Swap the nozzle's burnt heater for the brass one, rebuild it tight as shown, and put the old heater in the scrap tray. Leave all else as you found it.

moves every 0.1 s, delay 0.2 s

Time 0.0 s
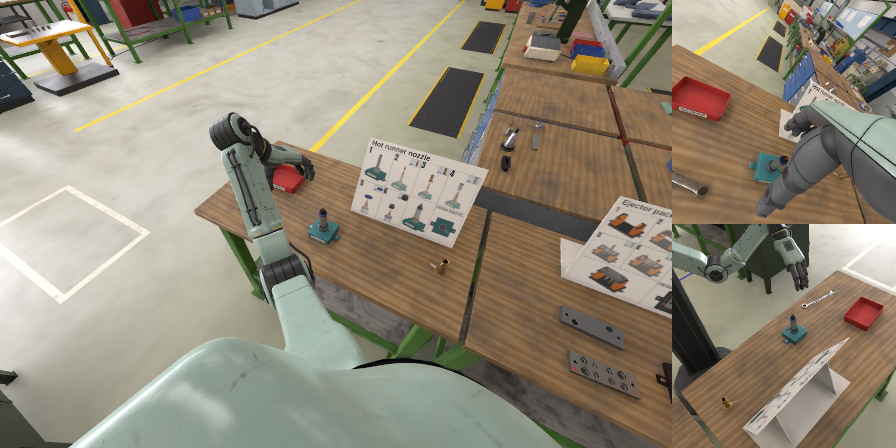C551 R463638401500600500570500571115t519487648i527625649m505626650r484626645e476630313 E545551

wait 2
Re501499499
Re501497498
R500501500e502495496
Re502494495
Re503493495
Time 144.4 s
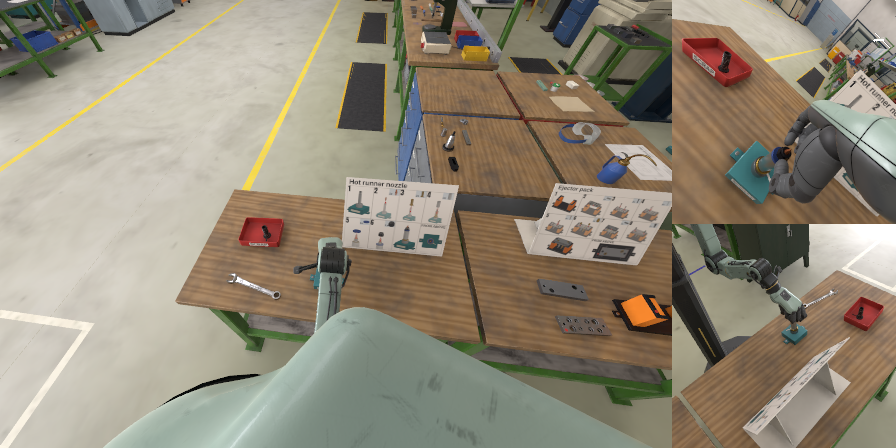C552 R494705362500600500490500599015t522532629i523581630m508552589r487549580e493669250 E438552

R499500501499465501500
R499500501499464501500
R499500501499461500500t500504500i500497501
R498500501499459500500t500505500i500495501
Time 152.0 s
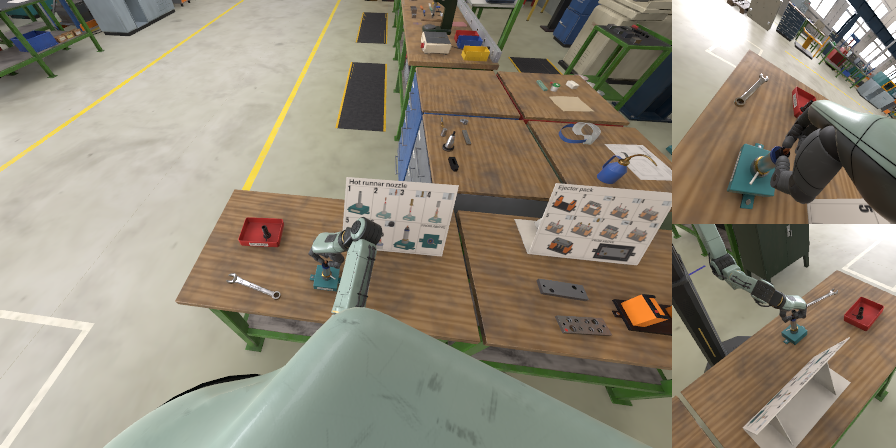C552 R493705364500600500412500548005t522537628i524570630m508552584r487549574e501664272 E438552

R501501497501537500500
R500501497501535499500m500500497r500501497
R500500497500533499500
R500501497500531500500m500501498r500501498
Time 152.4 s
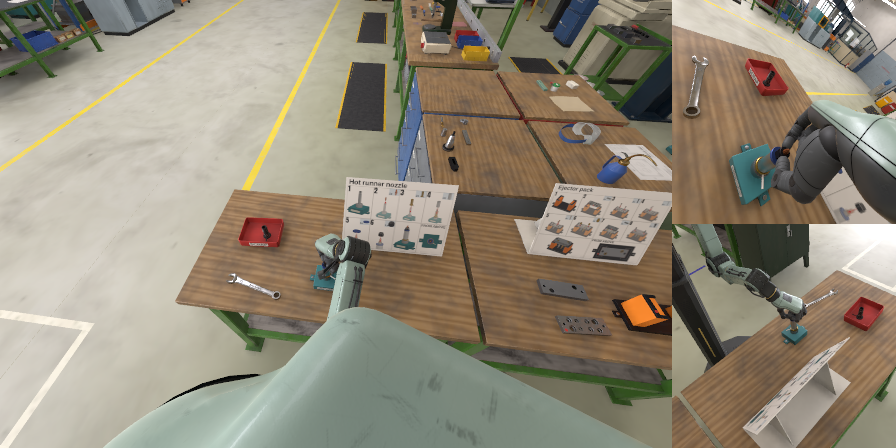C552 R494705363499600500455500589005t522537628i524570631m508553579r487550571e496668257 E438552

R499501497500531500500
R499501497500531499500
R499501497500531499500
R499501498500531499500
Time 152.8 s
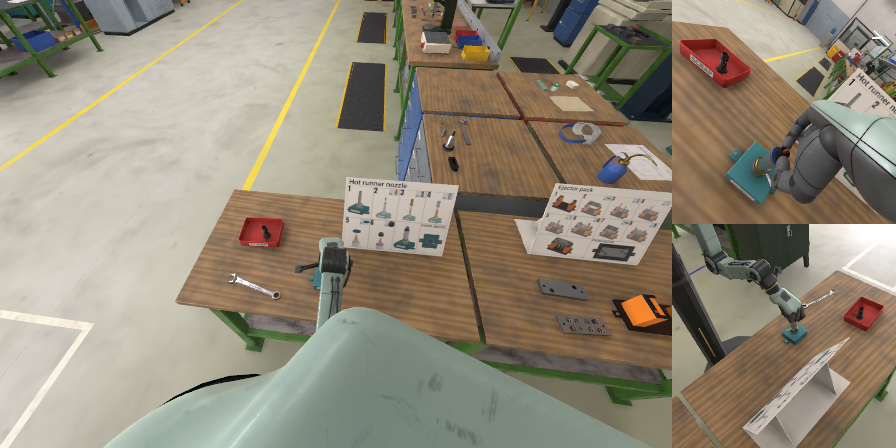C552 R494705362499600500503500600005t522537628i524570631m508553576r487551568e492669249 E438552

R498501498500531499500
R498500498500532500500
R498501498499534500500
R497501498499537500500
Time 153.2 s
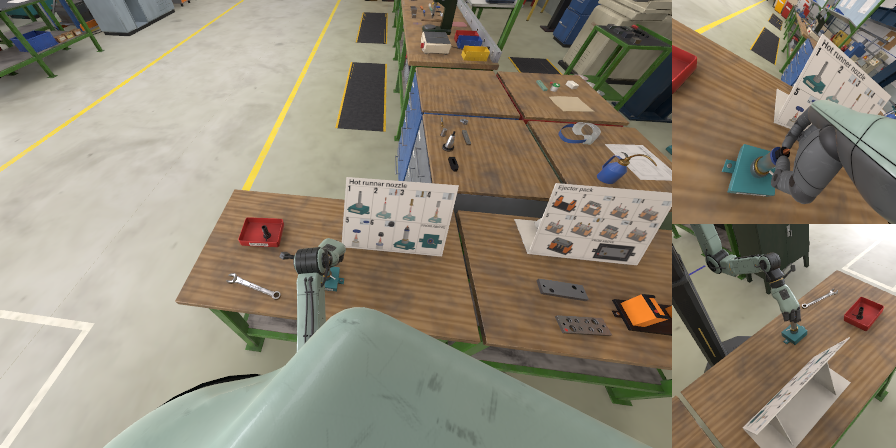C552 R495705362500600500548500588005t522538628i524570631m508554576r487551568e490669250 E438552

R497501498499539499500
R497501498499540499500
R497501499499541500500
R497500499499537500500t501502499i501494497
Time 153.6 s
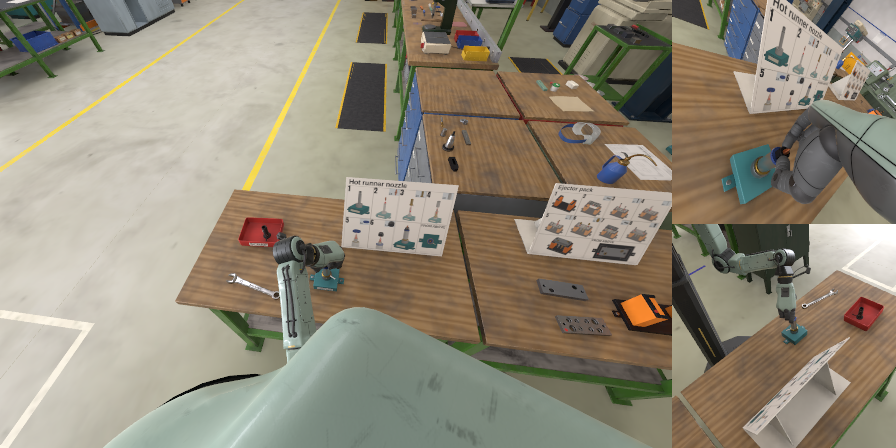C552 R494705361500600500587500548005t522538628i524570631m508554576r487551568e487667260 E438552

R497500500499522499500t500501500i500499500
Rt500499500i500501500
R499500500499501500500
R500500500500495500500t500498500
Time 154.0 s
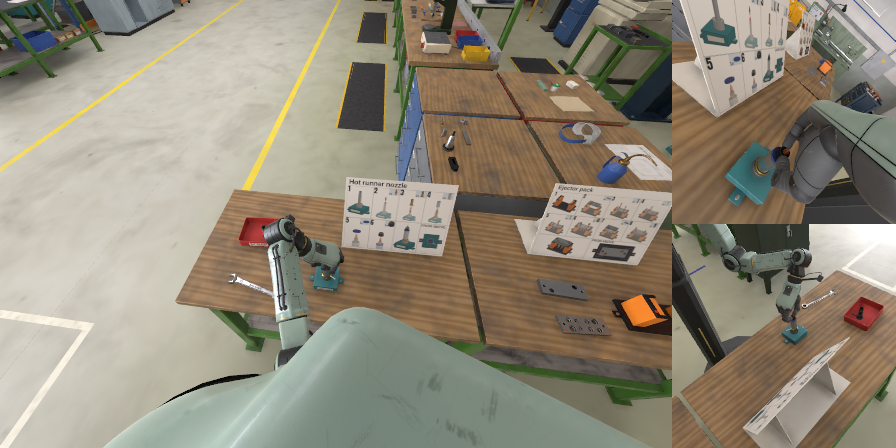C552 R494705360500600501600500500005t522538628i524571631m508554576r487551568e483663273 E438552

R500501500500479500500i500501500
R500501500500464500500t500496500i499503500
R501500500500459500500t500494501i499509499m500499505r500498504
R502499500500459500500t500496500i499509498m500500507r500499506
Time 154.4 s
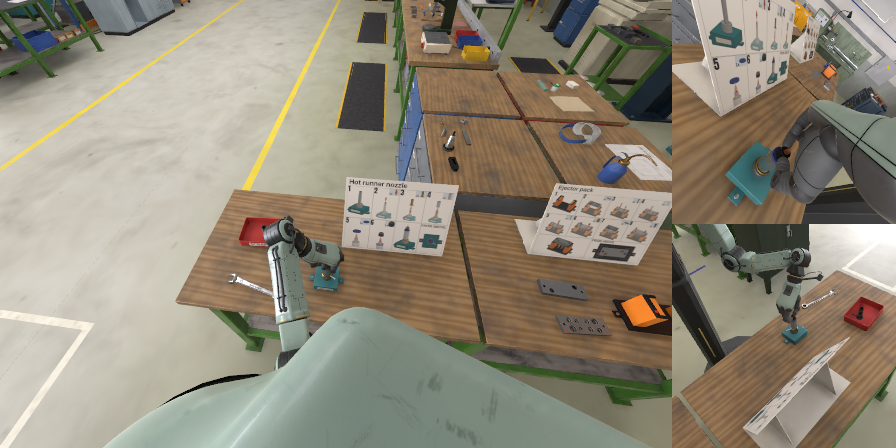C552 R494705361500600500599500514008t522536628i524573631m508554576r487551568e484664270 E438552

R502499501501461500500t500499500i499506499m500500507r500499506
R501500502501463501500i500501500m499500507r500499507
R500500502501466501500m499499506
R500500501501467500500i500498500r500499504
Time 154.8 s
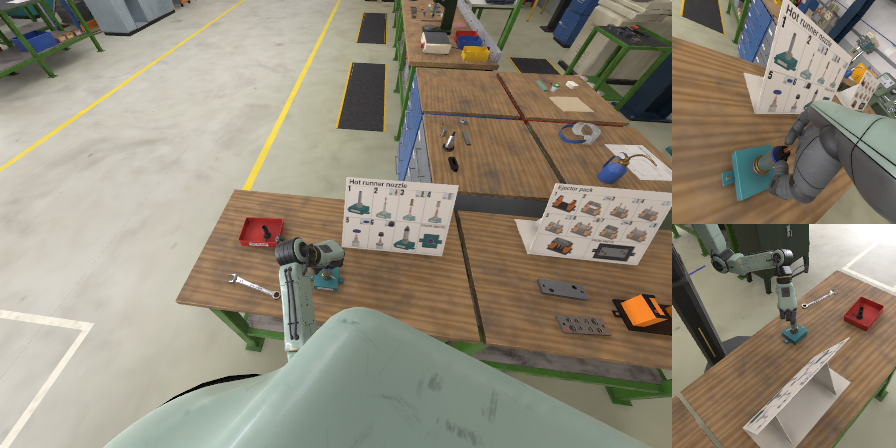C552 R494705361500600499573500569018t522531628i523582630m508553583r487550574e489668256 E438552

R501500501501468500500m500500502
R501500501501469501500
R500500501501469501500m500500501
R500500502500469500500t500501500
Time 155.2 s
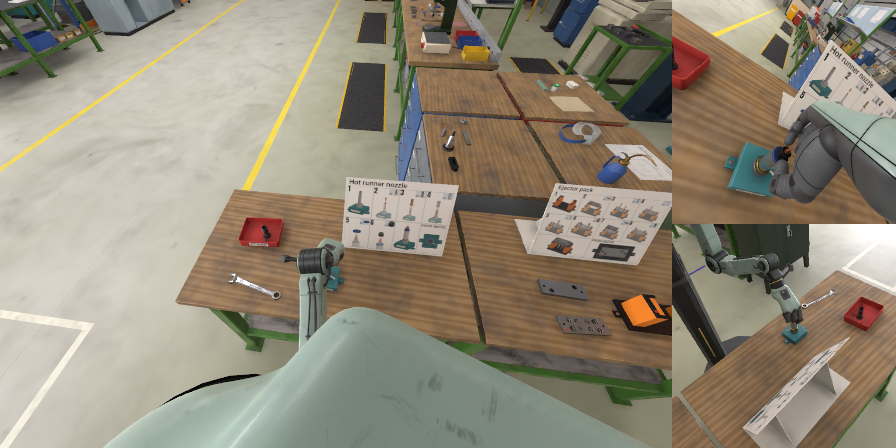C552 R494705362501600499529501596016t522531628i523581630m508552589r487548579e491669249 E438552

R500499502500469500500
R500499501500469501500
R499500501500468501500
R499500501500466501500
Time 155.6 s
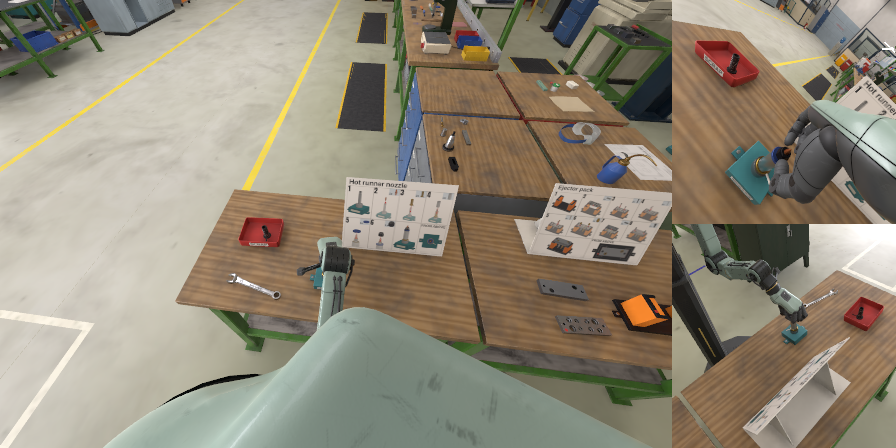C552 R494705363501600500482500598015t522532628i523581630m508552589r487548579e493669251 E438552

R499500502500464501500
R499500501499461501500
R499500501499459500500t500503500i500497500
R499499501499458500500t500504500i500495500
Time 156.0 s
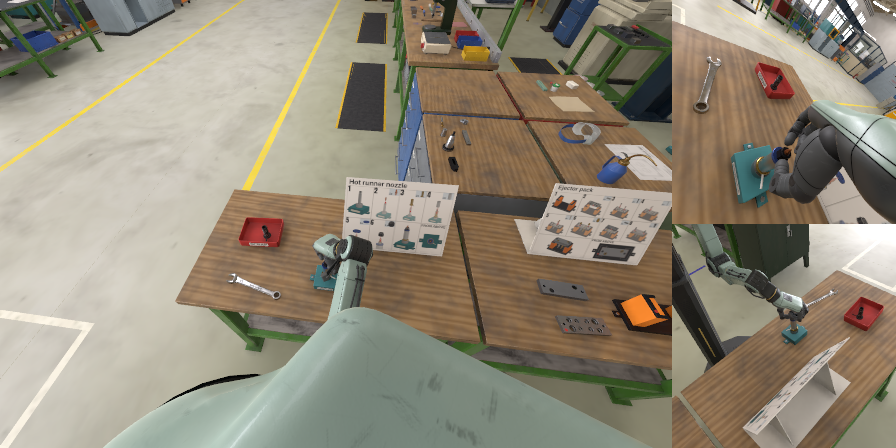C552 R494705363500600501435500576015t522532628i523581630m508552589r487548579e497667262 E438552

R498499500499457500500t500504500
R498499500499457500500i500495500
R498499500498468500500t500499500i500495500
R499499500498486500500t500497500
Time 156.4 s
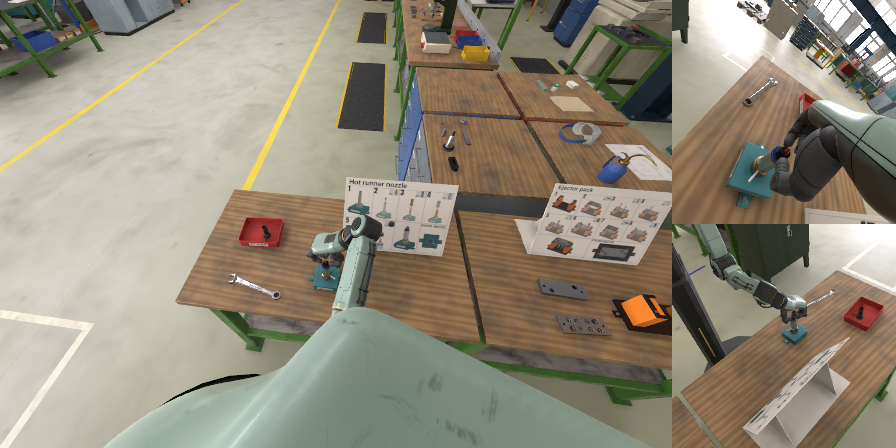C552 R493705363500600501402500521010t522535628i523577630m508552589r487548579e502660279 E438552

Ri500495500
Ri500495500
Ri500495500
Rt500502500i500499499
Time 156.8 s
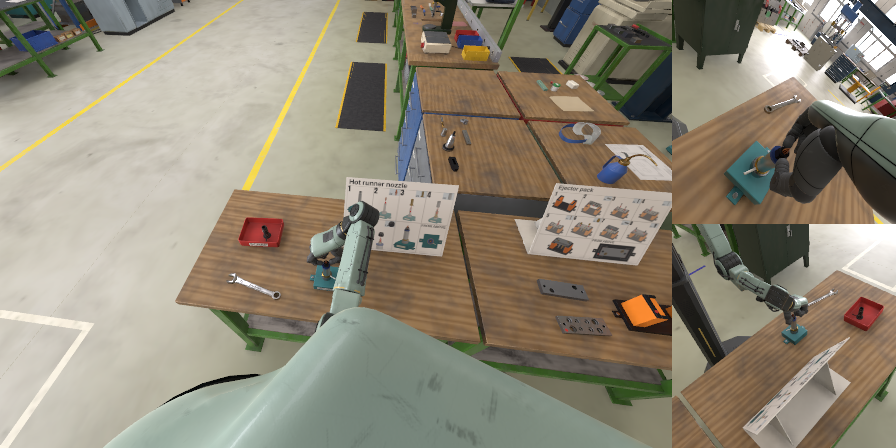C552 R493705363500600500400500492009t522534629i524572631m508552589r487548579e503656287 E438552

Rt501504499i501497498m500500498r500500498
R501501499500507500500t501507498i501495496m500500496r500500496
R502500499500524500500i501494496
R502500499500538500500t500507498i501492497m500500496r500500496
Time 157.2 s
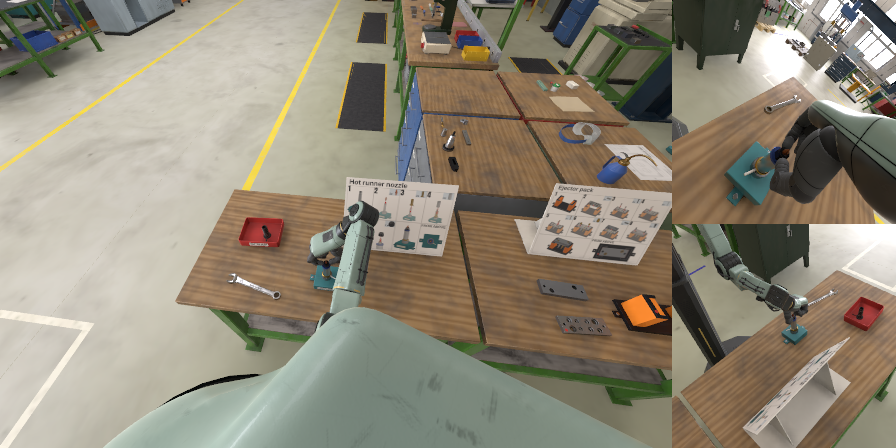C552 R492705363500600500400500492007t522535629i524570631m508552589r487548579e503656288 E438552

R502500499501543500500m500500496r500500497
R502500499501543500500t501506498r500500497
R502501498501541500500m500500496r500501497
R501501498500540500500
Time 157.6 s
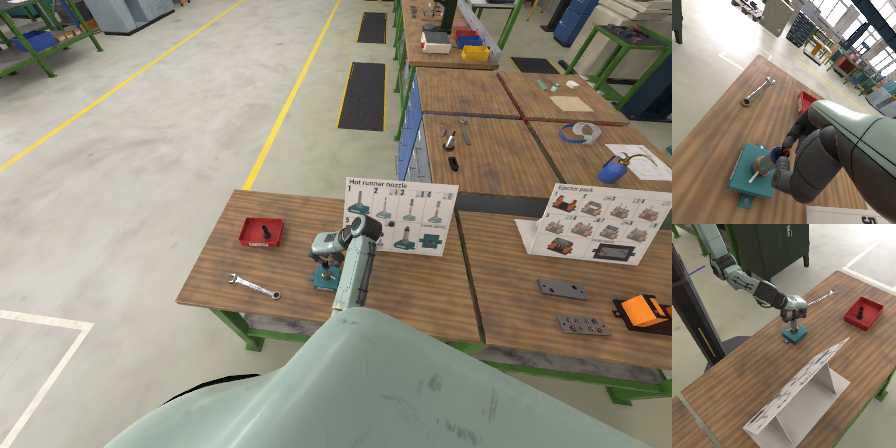C552 R493705363500600500409501541005t522537628i524570631m508552584r487548574e501663274 E438552

R501501498500538500500m500500496r500501497
R501501497501535500500
R500501497501533499500m500501497r500501498
R500501497500532499500
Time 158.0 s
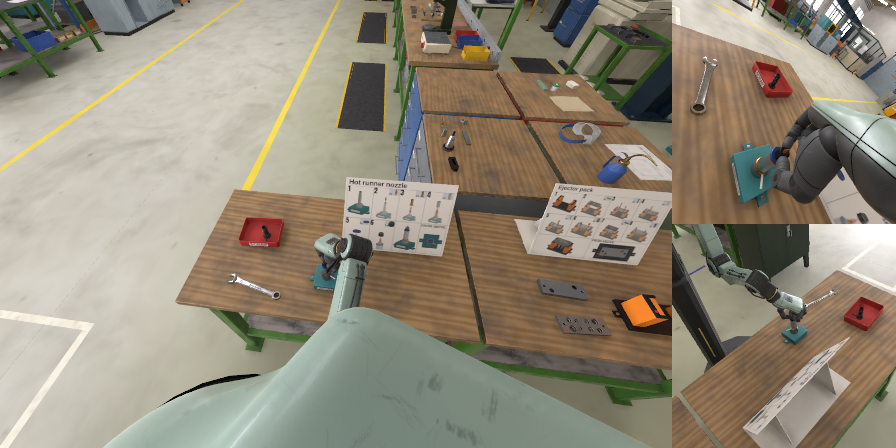C552 R494705363500600499449501586005t522537629i524570631m508552579r487549570e496668259 E438552

R500501497500531500500m500502498r500502498
R499501497500531500500
R499501497500531499500
R499501497500531499500
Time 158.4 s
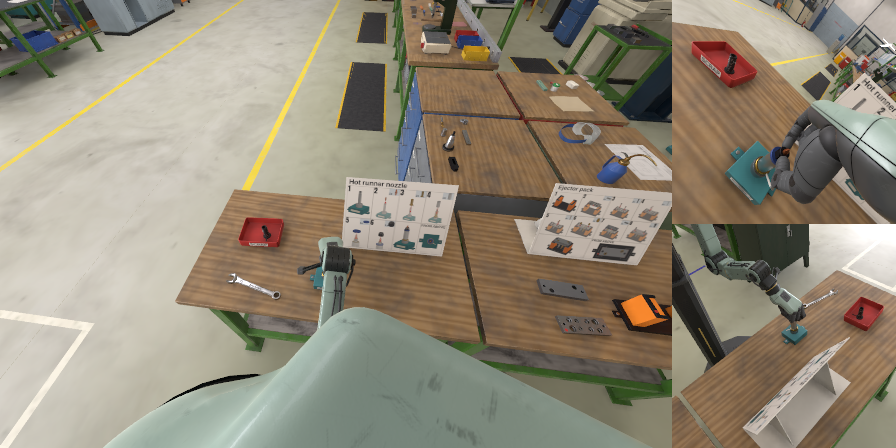C552 R495705363499600499495500600005t522537628i524570631m508554576r487551568e493669250 E438552

R498501497500531499500
R498501498500532500500
R498501498500533500500
R498501498500534499500
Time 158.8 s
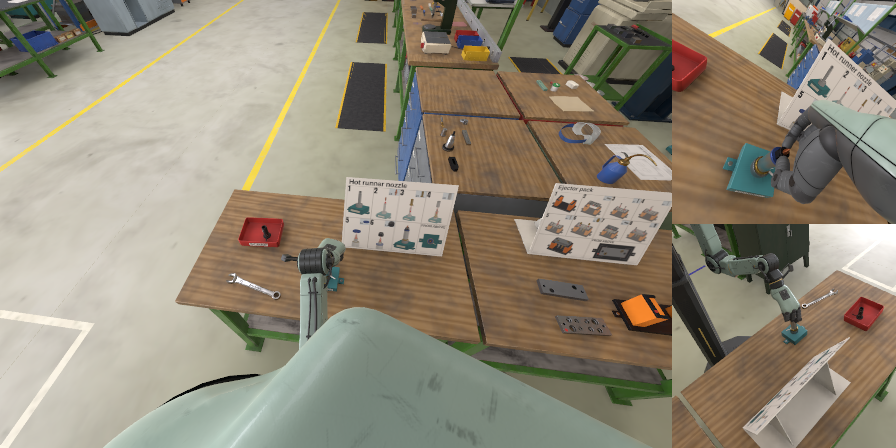C552 R495705362500600500542500591006t522537628i524570631m508554576r487552567e491669249 E438552

R497501498499537499500
R497500498499538500500t501505498i502493496
R497500499499528500500t501502499i501496498
R498500499499512499500t500499500i500499500
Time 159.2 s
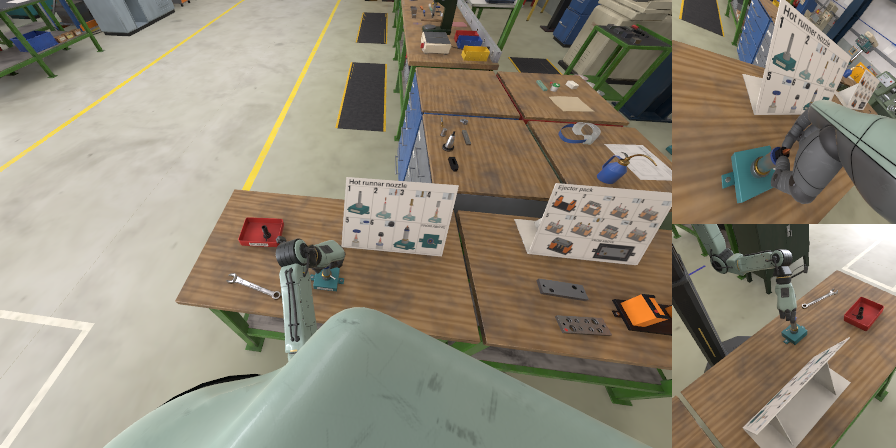C552 R494705361500600501578500563006t522537628i524570631m508554576r487552567e487668258 E438552

R498500500i499500500
Rt500499500i499501500
R499501500500489500500t500499500
R500501500500472500500t500498500i500501499
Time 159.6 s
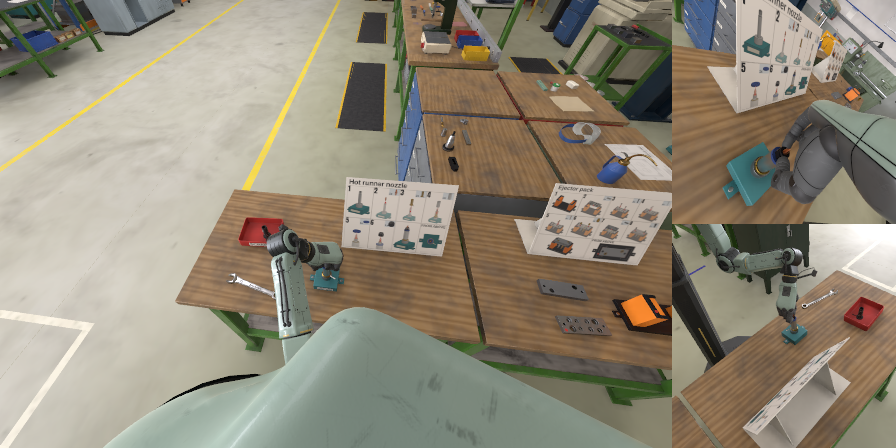C552 R494705361500600500594500534007t522537628i524571632m508554576r487552567e485666264 E438552

R501500500500463500500t500494500i499506499m500499502r500499502
R501499501500462500500t500494501i499510499m500499506r500498506
R501499501501464501500t500505500i500499499m500498514r500497512
R501499502501467501500t500505500i500499500
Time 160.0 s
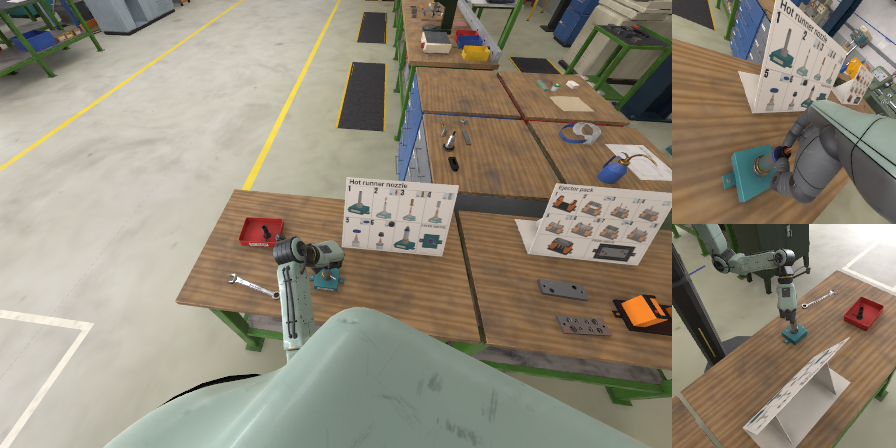C552 R494705361500600499576500564011t522534628i524575631m508554576r487552567e488668256 E438552

R500500502501468500500i500500499
R500500502501469500500t501503500i500503500
R500499501501475501500
R501499500501487501500t501500500
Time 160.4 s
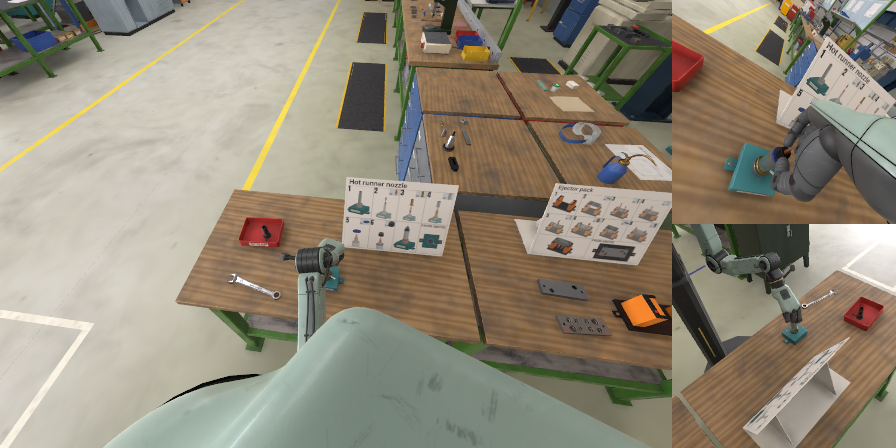C552 R494705362500600499534501594010t522536629i523578631m508552589r487549579e491669249 E438552

Rt500499499i500498499m500500499
R500500501t500501498i501495498m500500497r500500497
Rt500505497i501492497m500500496r500500496
Rt500506498m500500496
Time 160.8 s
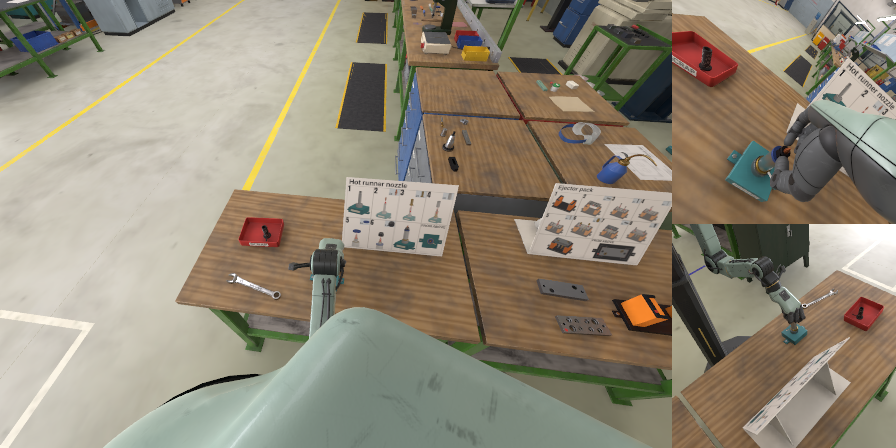C552 R494705362500600500511500599010t523537629i523579630m508552590r487549579e492669248 E438552

Rt500506498i500496499m500500496r500500497
R500499500500501500500t501510497i501493498m500500496r500500497
R500500500500507500500t502518491i503486493m500500496r500500497
R500500500500513500500t503521489i504482490m500500496r500501497
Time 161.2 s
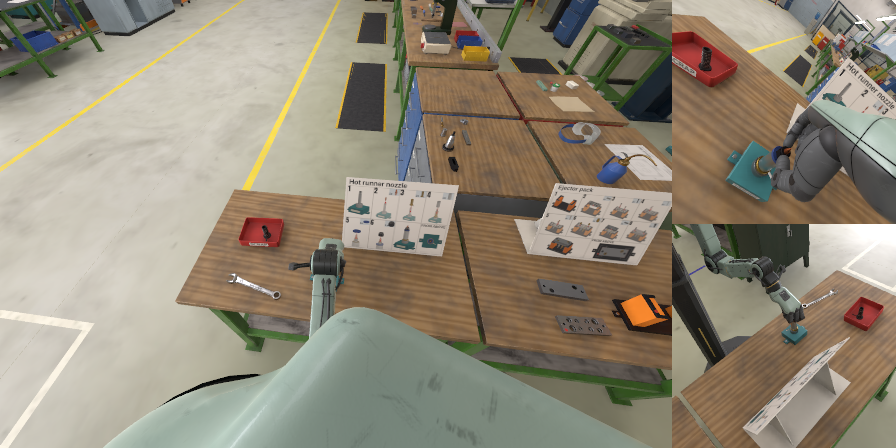C552 R494705362500600500511500599005t522539628i524573628m508552584r487549575e492669249 E438552

R500500500500515500500t503522488i503480489m500500496r500501497
R500500500500515500500t503523488i504480489m500500497r500501497
R500501500499515500500m500501497r500501497
R499501500499516500500
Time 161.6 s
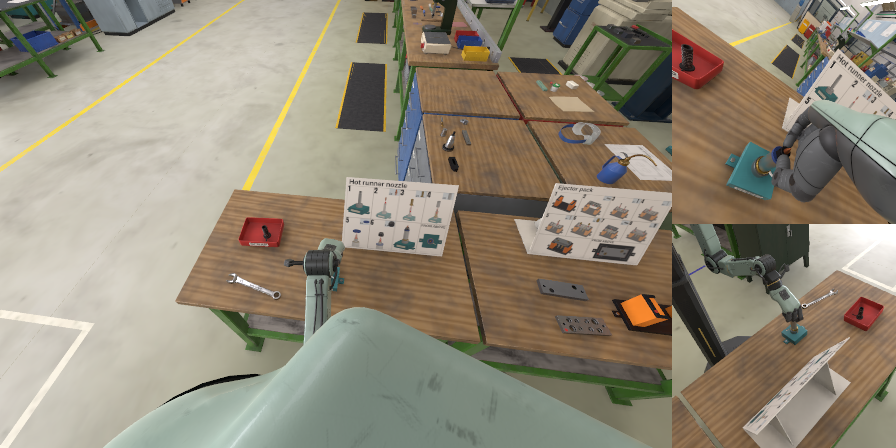C552 R494705362500600501524500597004t522540628i524573629m508552580r487549572e491670248 E438552

R500501500499517500500
R500501500499517500500m500501499r499501499
R500501499499517500500
R500501499499518500500
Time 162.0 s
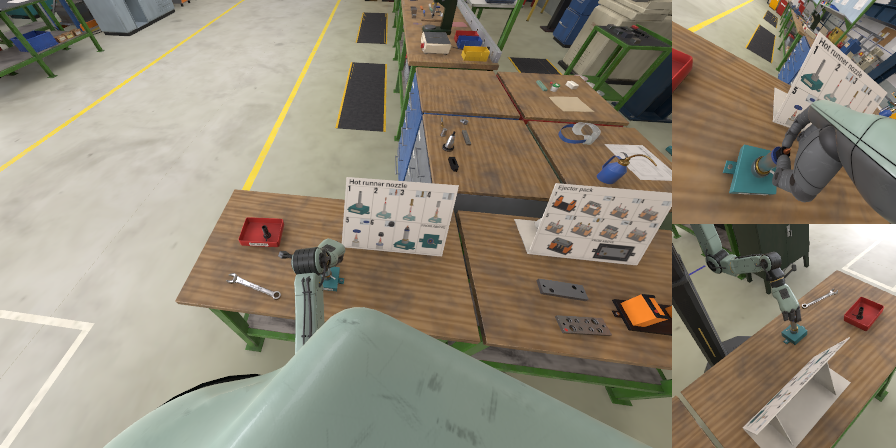C552 R494705362500600501549500587004t521540628i525572630m508553576r487550568e491669250 E438552

R500501499499518500500
R500501499499519500500
R500501499499520500500
R500501499499520500500
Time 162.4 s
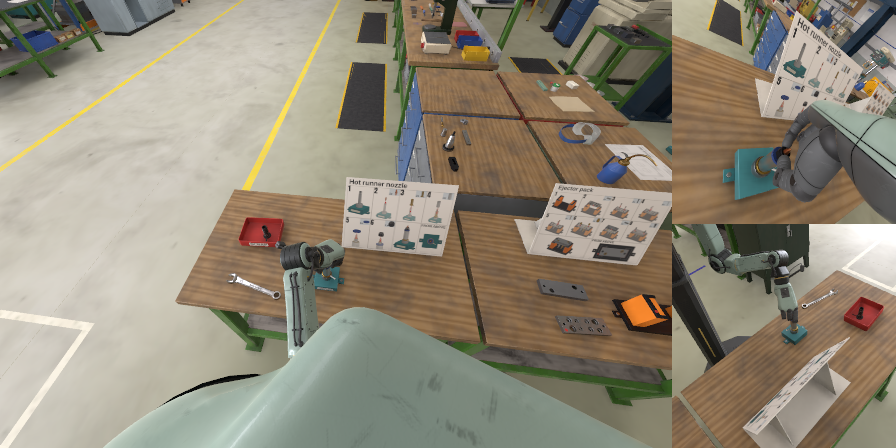C552 R494705361500600501570500571004t521540628i525573630m508554576r486551568e489669254 E438552

R500501498499520500500
R500501498499519500500t507523487
R500501498499512500500
R501501498
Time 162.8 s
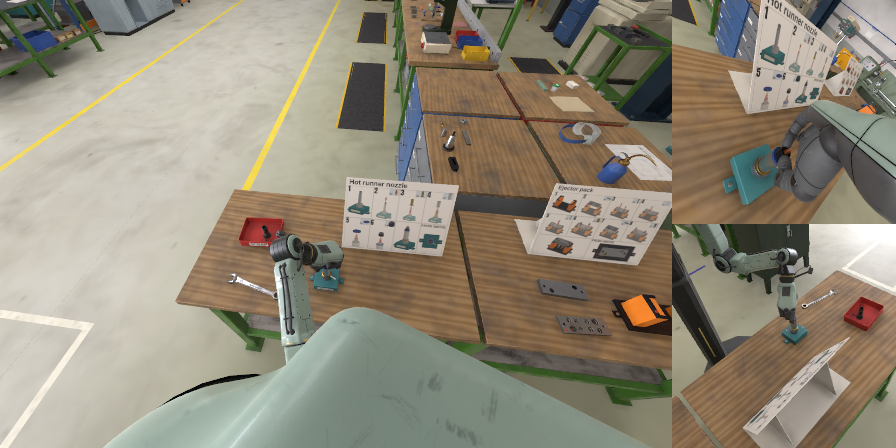C552 R494704361500600501588499547004t519540629i526573630m508554576r486551568e487667261 E438552

hold
hold
R501501498500510501500
R500501498500520501500
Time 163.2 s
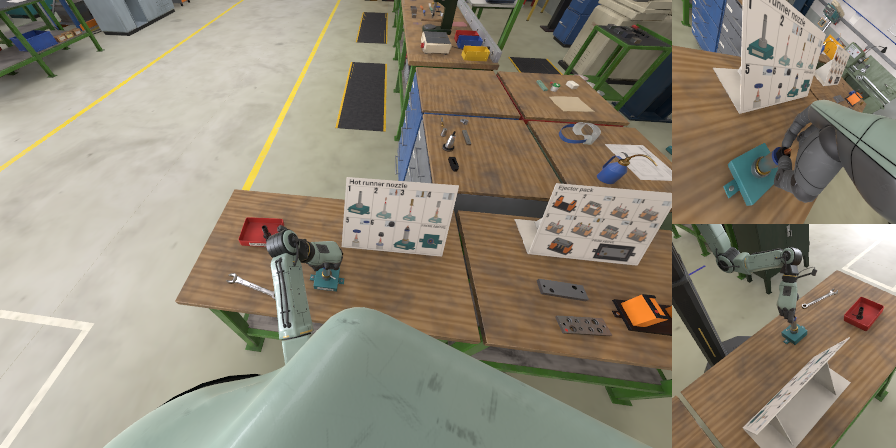C552 R494704361501600500593499538004t519540629i526573630m508554576r486551568e486666264 E438552

R500502498499524500500
R500501497499522500500
R500501497499514500500t510523486
hold
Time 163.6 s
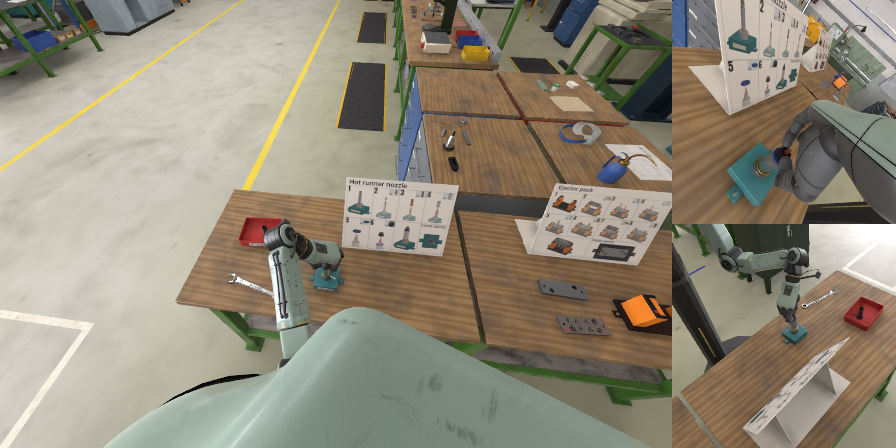C552 R494704361500600501599499516005t518540629i526573630m508554576r486551568e484664270 E438552

R500502496500502501500
Rt512524486
hold
Rt510518490i501484491
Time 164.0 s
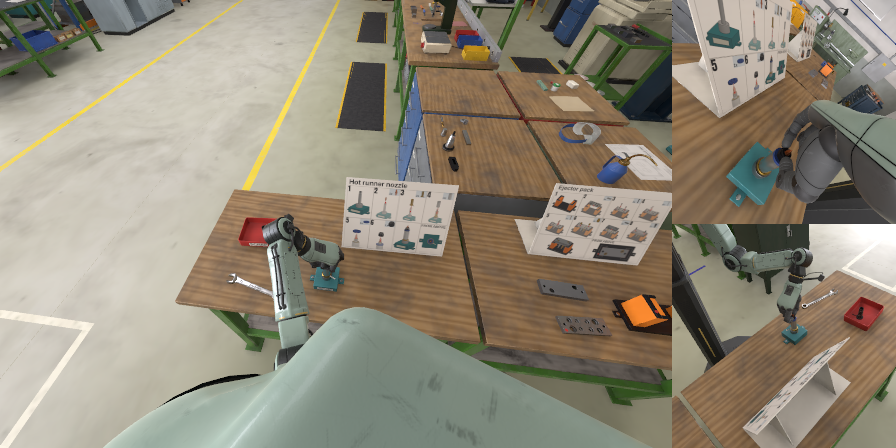C552 R493704361500600500600500504005t517540629i526573630m508554576r486551568e483663273 E438552

Rt503506497i500494497
R500501496t499500500i501500500
R500501496t500499500i501501500
Rt498499500
Rt500498500i500502500
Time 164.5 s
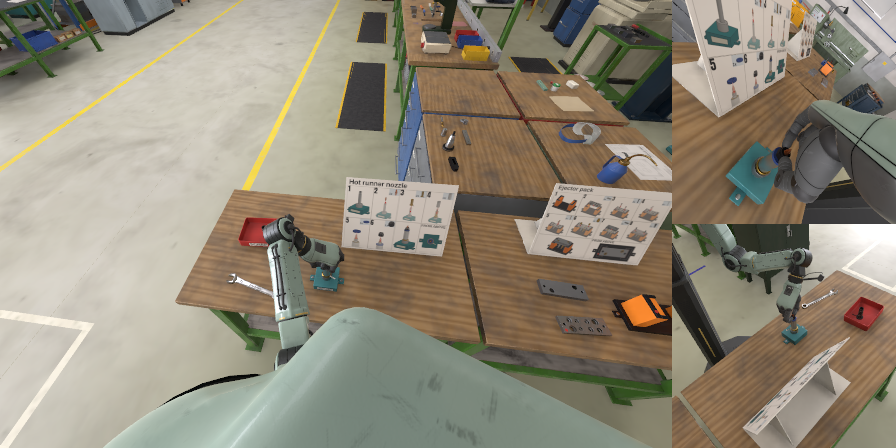C552 R494704361500600500600500504005t518539629i526573630m508554576r486551568e483663273 E438552

Rt500497500i500503500
Rt502493500i499508500m500499504r500499503
R500499500t503493500i497507500m500499507r501498507
Rt504495500m500500507r501497508
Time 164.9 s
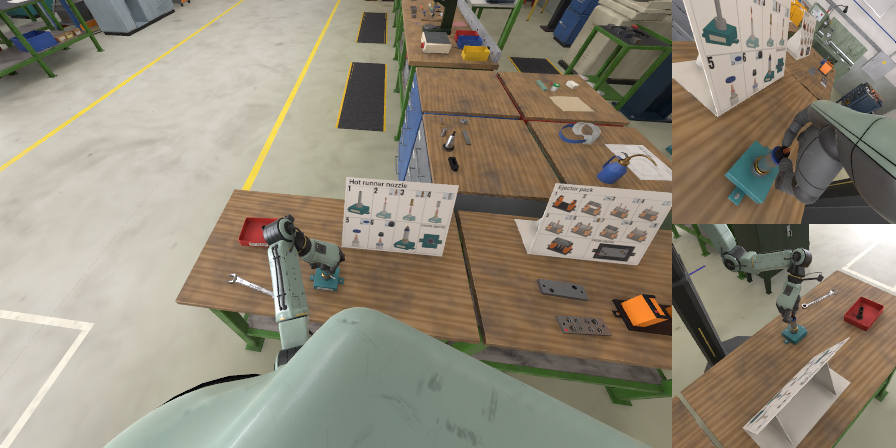C552 R494705360500600500600500503008t517537629i526575630m508554576r486551568e483663273 E438552

Rt503498500i498501500m500500507r501498508
R500494500500498500500m500500506
R500483500500496500500t501500500m500499505r500500503
R500471499500491500500t501496500i499504500m500499503
